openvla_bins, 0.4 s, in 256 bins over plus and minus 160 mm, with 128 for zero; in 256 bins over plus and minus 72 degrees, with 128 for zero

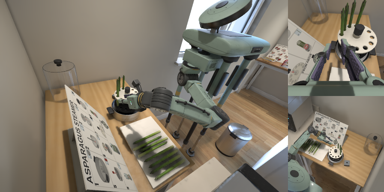R -96 19 634, -63 2 77, 74 -27 61, 26. Base. Camera 1423, 12 -80 -59

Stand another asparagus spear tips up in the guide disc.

136 151 120 71 151 164 56 128 128 128
